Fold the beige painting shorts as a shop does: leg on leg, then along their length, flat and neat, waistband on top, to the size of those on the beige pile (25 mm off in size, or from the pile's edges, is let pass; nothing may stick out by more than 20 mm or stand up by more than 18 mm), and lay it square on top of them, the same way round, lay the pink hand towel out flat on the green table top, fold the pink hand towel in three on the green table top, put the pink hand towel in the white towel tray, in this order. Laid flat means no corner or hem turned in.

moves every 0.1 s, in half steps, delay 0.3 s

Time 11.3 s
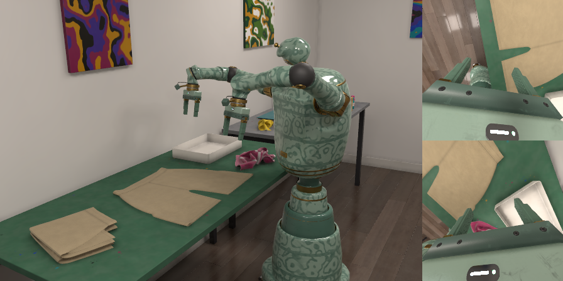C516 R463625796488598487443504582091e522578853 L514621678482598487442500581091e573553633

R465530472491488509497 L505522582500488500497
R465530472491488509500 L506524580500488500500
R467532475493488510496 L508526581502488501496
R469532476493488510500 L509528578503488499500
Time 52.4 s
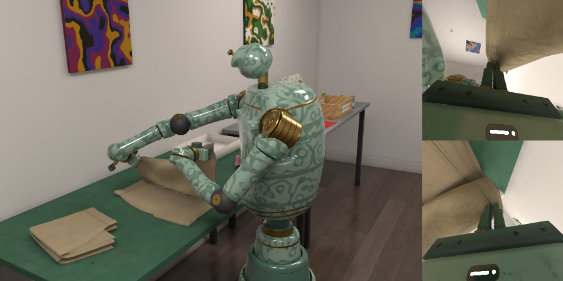C516 R404662731522546586422455544007e458611697 L490635687552509585415500552004e503652584

R505496504 L507490512506500496500
R504498502 L505494507
L504498502
hold
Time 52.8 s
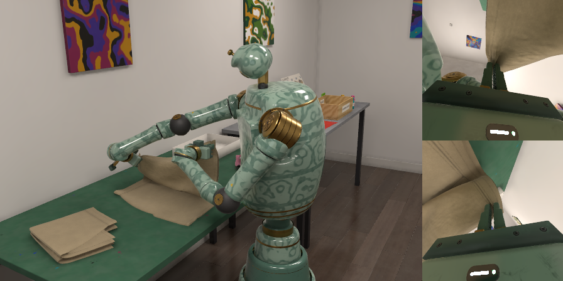C516 R405661732524544587422456544007e458611697 L492633691552503585415501552004e505653588

hold
hold
hold
hold
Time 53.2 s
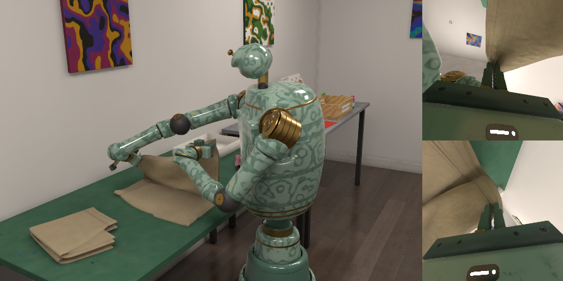C516 R405661733525544587422456544007e458611698 L493632692552501585415501552004e505653589

hold
hold
hold
hold
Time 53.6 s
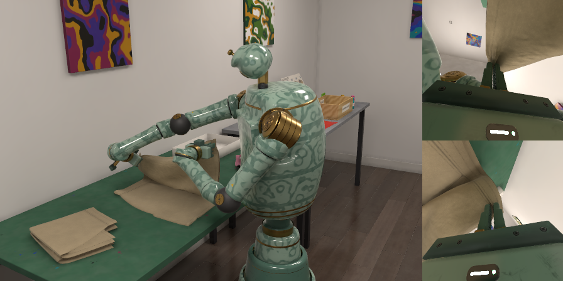C516 R405661732525544587422456544007e458611698 L493632692552501585415501552004e505653589

hold
L502494501
L501488503
L501480503502500501500
L501476503
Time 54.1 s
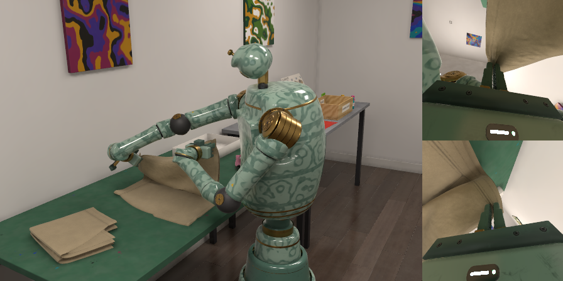C516 R405661732525544587422456544007e458611698 L493632692552501585415501552004e505653589

L501474503503500499500
L501476503
L503480504
L501486503502500501500
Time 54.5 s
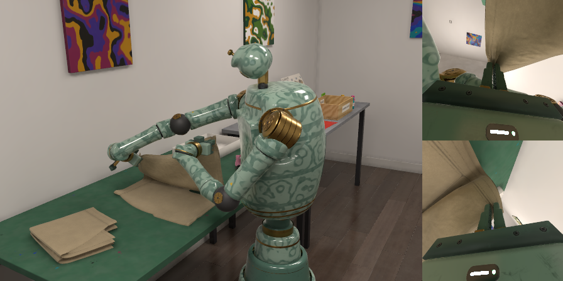C516 R405661732525544587422456544007e458611698 L493628692552501585415500552004e504652590

L502492501
hold
hold
hold
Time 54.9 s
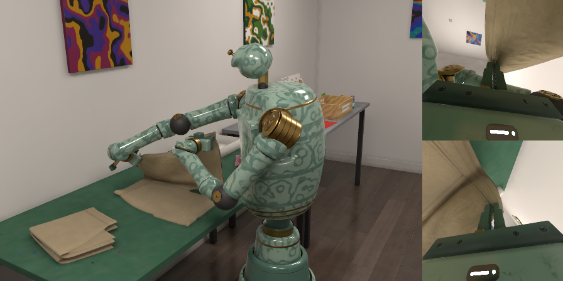C516 R405661732525544587422456544007e458611698 L493624693552500585415500552004e503651591

hold
hold
hold
hold
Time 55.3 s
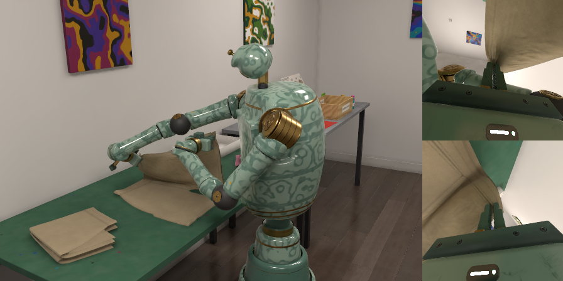C516 R405661732525544587422456544007e458611698 L493624693552500585415500552004e503651591

hold
R499498497 L498502495
R497500496499500502500 L494506488
R498502495496500503500 L492508485
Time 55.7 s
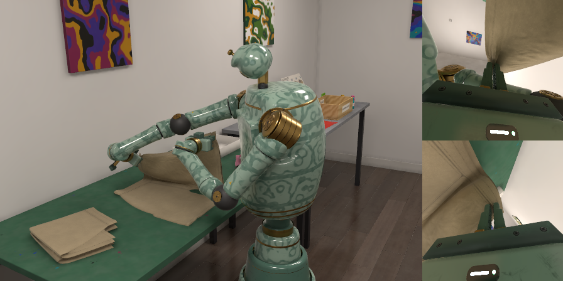C516 R405661732525544587422456544007e458611698 L493624693552500585415500552004e503651591

R498502495496498505500 L494508486
R497500496 L494508486
R496502494498498504500 L493510483498500499500
R495504491496498505500 L492510480
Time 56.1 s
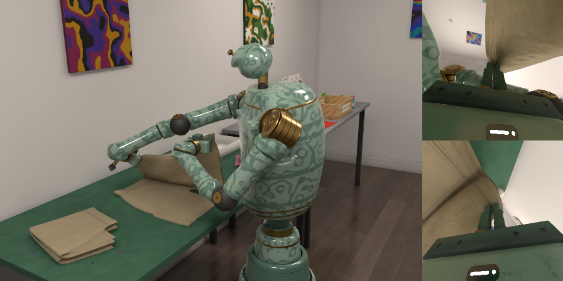C516 R405662731524545586422456545007e458611697 L491626690552500585415500552004e503652589

R495504493496498505500 L492510480499500502500
R496506494497498505500e497492501 L491512482e503502488
R495508491497496505500 L490514480497500501500e502502487
R494506490496496505500 L489516477497500501500e500500482
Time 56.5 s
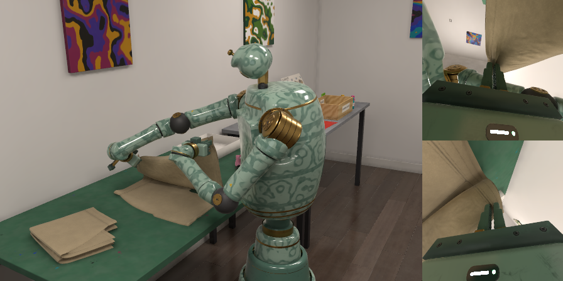C516 R404662730521548585423454545007e458610699 L489628687552500585415500552004e503652586

R493508492496498505500 L488516474497500501500e498500481
R492510489496496505500 L488520474496500503500
R493510488497496507500 L488524474
R492510489497496507500 L488526474496500503500
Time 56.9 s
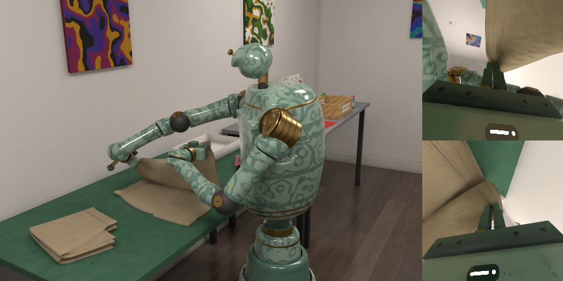C516 R402664728517551584424452544007e458609700 L487631682552502586414500552004e503652583

R492512489495496506500 L488528474496502503500
R491514487495496506500 L489532472496502503500
R492514485497496507500 L489534472495500502500
R492514485497494507500 L488536470494500504500
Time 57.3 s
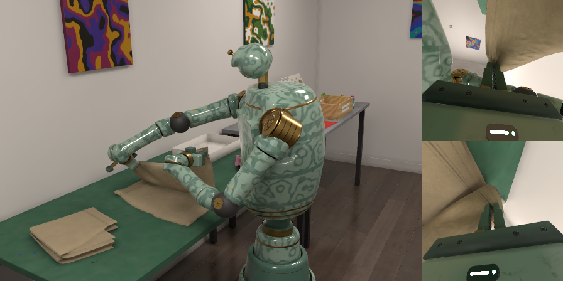C516 R400667726512554583425450543007e458609699 L484637676551506586414500552004e503653578

R490516484495494506500 L488538470496500505500
R490516484495496506500 L488540470496500503500
R491516482495496506500 L486540469495500502500
R492514485495494506500 L487538467494500504500
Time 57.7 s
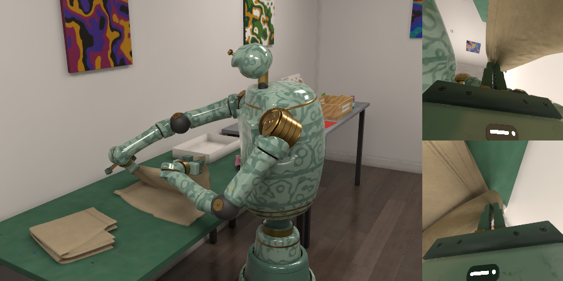C516 R398670723506558582426448542007e458610698 L481645670552510585415500552004e502652572

R492514485494494508500 L487538467493500505500
R492514485497494507500 L487536467491502505500
R492514485497494507500 L485538466491502505500
R492512485495496506500 L485538466490500506500
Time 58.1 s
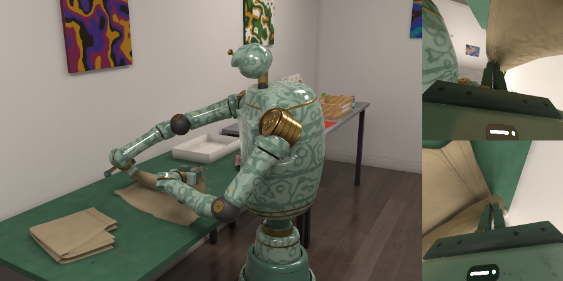C516 R396674719500561579427446542007e458611697 L477654663551514585414500552004e503652567

R491512487496496505500 L486536469490500506500
R494512486497496505500 L488534470491500505500
R494512486497496505500 L486534469491500505500
R494512486496496505500 L486532469493500505500e501498489
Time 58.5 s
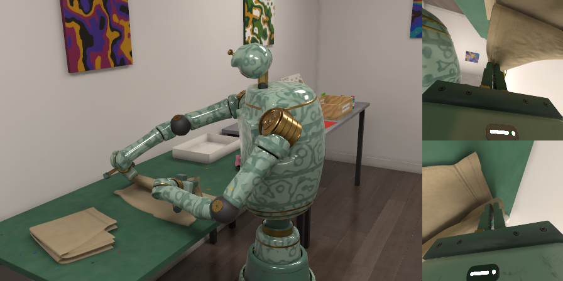C516 R394677716494564577428444541007e459612697 L474663655551522583415500552004e501650562

R494510486496496505500 L488530470493500505500
R494508488497496505500 L491528473491500505500
R494508488497496505500 L490528475491500505500
R495510491496496505500 L490526475494500504500
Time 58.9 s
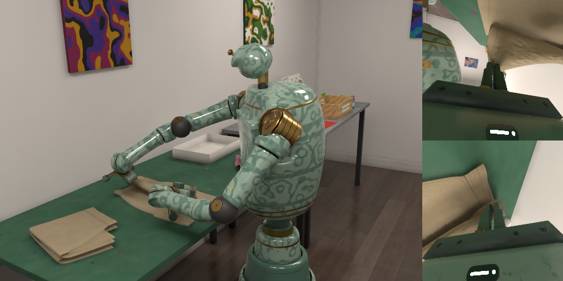C516 R392681713490565575429442541007e459613695 L471670649550529582414500552004e501648559

R495508491496496505500 L490522475496500505500
R495506491498496504500 L491520478494500504500
R497504492498496504500 L492520479495500502500
R497506492498498504500 L493518481495500502500
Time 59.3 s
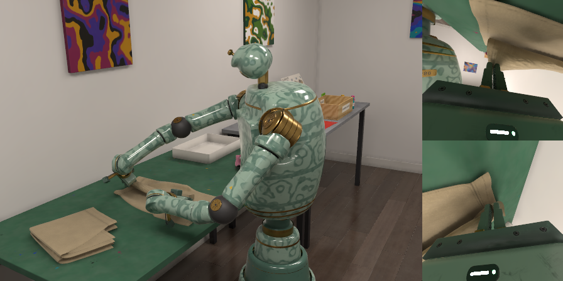C516 R391683710485567573430441540007e459614695 L468676643548535580414500552004e500647557

R496504494498498504500 L493516483496502503500
R497504492 L493516483496502503500
R498504495498498504500 L494514484496500503500
R498504495 L496514485495500502500
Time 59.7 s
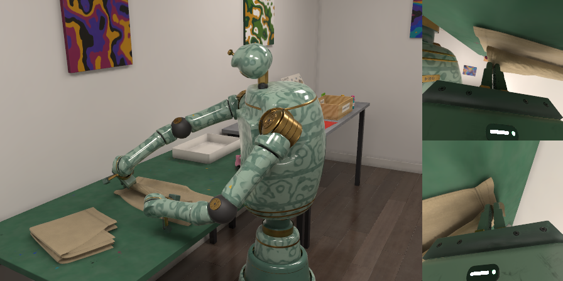C516 R390684708482568572431440540007e459614695 L466681639548539579414500552004e500646555

R497502496499498502500 L495512487496500503500
R498504495499498502500 L495512487496500503500
R498504495499498502500 L497512488496500503500
R499500497499498502500 L499506493
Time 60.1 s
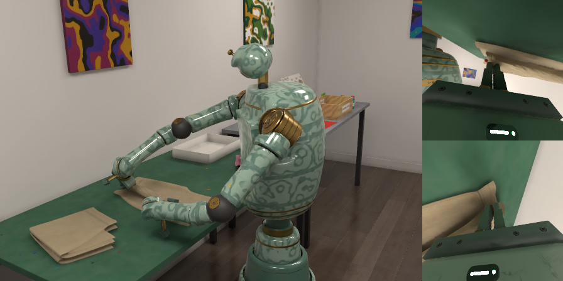C516 R390685707480568571431439539007e460615694 L465684635547542578414500552004e499645555

hold
hold
hold
hold
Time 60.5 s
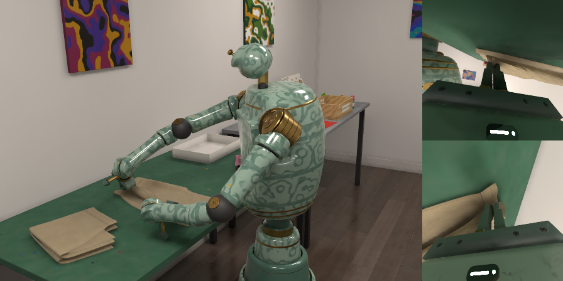C516 R389686706479568570431439539007e460615694 L464686634546544577414500552004e499645554

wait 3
R501500503500500500523 L501500498500500500532
hold
R500500500
L502498501
hold
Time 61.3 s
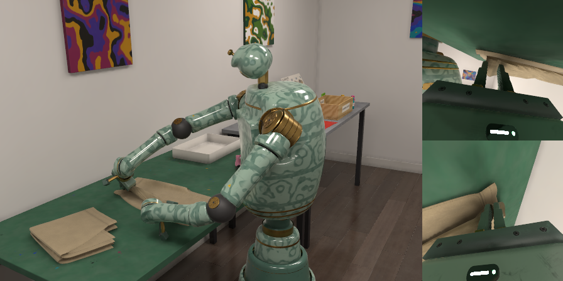C516 R389686706479568570431439539021e460615694 L464686633546544577414500551035e499645554

hold
hold
R502490487500500500503 L494494488
R502482477500500500505 L486488478500500500504
R500476471 L483480472
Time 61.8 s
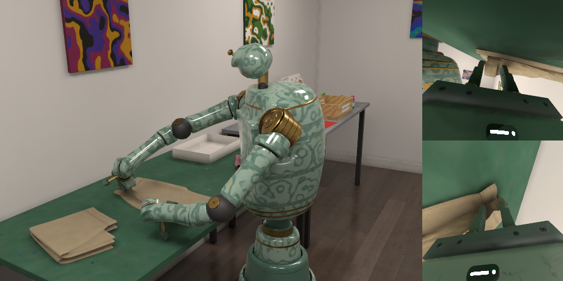C516 R389686706479568570431439539030e460615694 L464686633546544577414500552036e499645554

R502470468500500500506 L481474471497502501504
R505458462498498499500e490466502 L479468470491502505500
R506450461496498500507 L477460469485500508506
R506442459496498500500 L476450471482500509500
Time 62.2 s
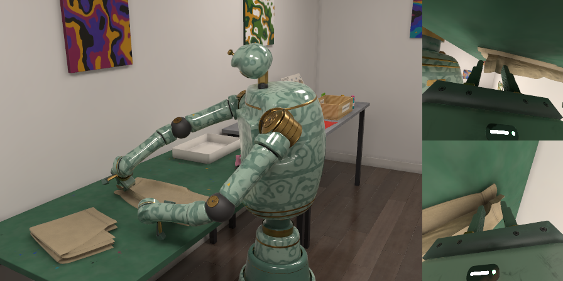C516 R389683702478568570431439539035e459613693 L461684629546544577414500552040e497643552

R506438459496498498505 L478444472481500511504
R508436464496498498500 L481440475481500511500
R509436467496500498504 L483438481484500510504
R509442476496500498500 L486442487487500509500e486470487
